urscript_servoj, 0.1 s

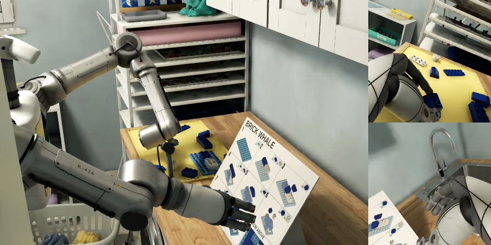R joints 24 133 -56 119 -42 -10 -129, 537 -514 244, 67 47 -57, 57 -82 0, 49, tips 13 18 134, 25 83 135, 7 84 136, -11 84 131. L joints 105 43 -123 109 -112 100 43, 583 314 55, 73 38 -57, 46 -89 0, 15, tips 15 -29 134, 16 -71 135, 7 -49 68, -11 -47 60. Torso joints 699. Base. Camera 220 -1362 796, 22 90 -36, 97 -25 -4
servoj([0.4175, 2.3196, -0.9696, 2.0713, -0.7312, -0.1751, -2.2443]) # right
rq_move(133) # right
set_thumb([0.013, 0.018, 0.134]) # right
set_index([0.025, 0.083, 0.135]) # right
set_middle([0.007, 0.084, 0.136]) # right
set_ring([-0.011, 0.084, 0.131]) # right
servoj([1.8303, 0.7501, -2.1536, 1.9018, -1.9503, 1.7460, 0.7567]) # left
rq_move(218) # left
set_thumb([0.015, -0.029, 0.134]) # left
set_index([0.016, -0.071, 0.135]) # left
set_middle([0.007, -0.049, 0.068]) # left
set_ring([-0.011, -0.047, 0.060]) # left
set_torso([0.699])
set_base([0.000, 0.000, 0.0000])

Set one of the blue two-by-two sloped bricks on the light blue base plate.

servoj([0.4186, 2.3191, -0.9702, 2.0711, -0.7317, -0.1745, -2.2441]) # right
rq_move(134) # right
set_middle([0.007, 0.084, 0.135]) # right
set_ring([-0.011, 0.085, 0.131]) # right
servoj([1.8489, 0.6738, -2.1256, 1.9099, -2.0087, 1.7246, 0.7117]) # left
rq_move(255) # left
set_thumb([0.016, -0.044, 0.130]) # left
set_index([0.019, -0.055, 0.130]) # left
set_middle([0.007, -0.048, 0.068]) # left
set_base([0.000, 0.000, -0.0001])
